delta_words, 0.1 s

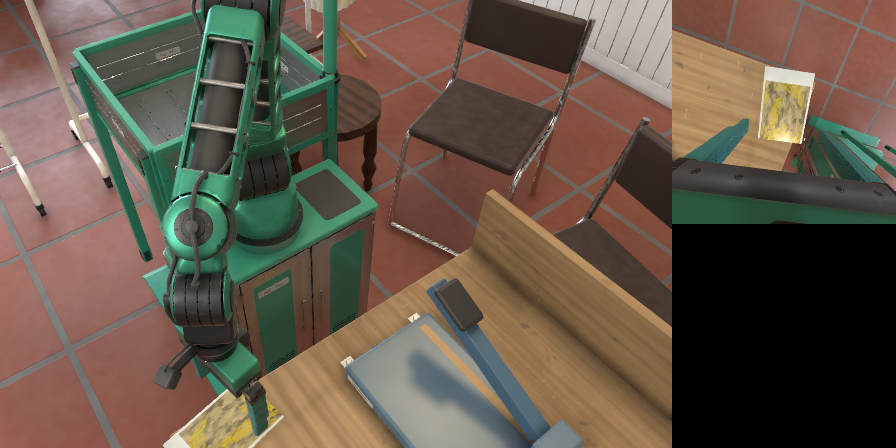R -164 875 428, 0 100 0, -73 0 69, 128. Camera 953, 0 74 68, 100 0 0

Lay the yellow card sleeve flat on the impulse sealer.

R right 1 down 13 tipaway 0
